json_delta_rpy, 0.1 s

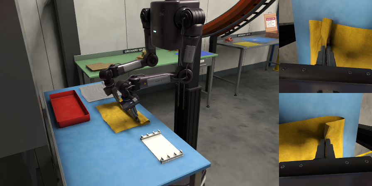R 366 -181 48, -34 0 -94, -94 1 34, 2. L 358 88 47, -34 0 -94, 94 -1 -34, 2. Base. Camera 857 1140 677, -42 -82 -39, -89 46 -3

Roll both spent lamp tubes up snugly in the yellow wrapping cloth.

{"right": {"grip": 0.00}, "left": {"grip": 0.00}}
